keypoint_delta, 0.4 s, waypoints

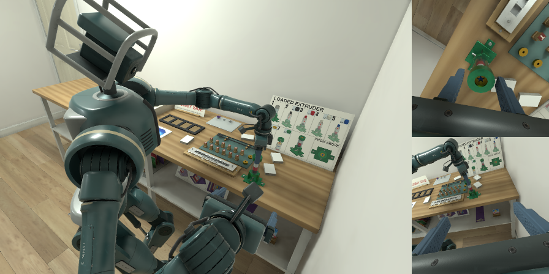R 105 381 343, 44 41 80, 86 7 -51, 110. L 249 570 789, 1 100 0, 23 0 97, 55. Base. Camera 1510, 2 52 85, 100 -4 0

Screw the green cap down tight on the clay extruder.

R500500500 L500500500479499503521500499 B500500500
